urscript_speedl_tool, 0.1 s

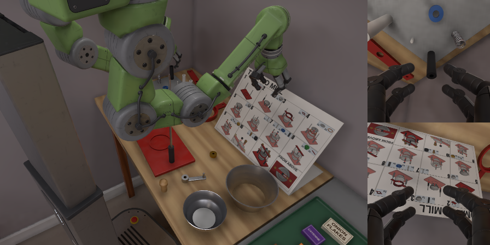R 287 493 757, 21 95 23, -73 0 68, 44, tips 18 -30 147, 18 30 147, -18 30 147, -18 -30 147. L -72 671 1263, 10 93 35, -96 0 26, 43, tips 18 30 146, 18 -30 147, -18 -30 146, -18 30 146. Base. Camera 794, 0 65 76, 100 0 0

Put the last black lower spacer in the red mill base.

speedl(in_tool([-0.001, 0.003, 0.000, 0.00, 0.00, 0.00]), a=5) # right
rq_move(165) # right
set_thumb([0.000, 0.000, 0.000]) # right
set_index([0.000, 0.000, 0.000]) # right
set_middle([0.000, 0.000, 0.000]) # right
set_ring([0.000, 0.000, 0.000]) # right
speedl(in_tool([-0.014, 0.006, 0.015, -0.04, 0.04, -0.07]), a=5) # left
rq_move(166) # left
set_thumb([0.000, 0.000, 0.000]) # left
set_index([0.000, 0.000, 0.000]) # left
set_middle([0.000, 0.000, 0.000]) # left
set_ring([0.000, 0.000, 0.000]) # left
set_base([0.000, 0.000, 0.00])
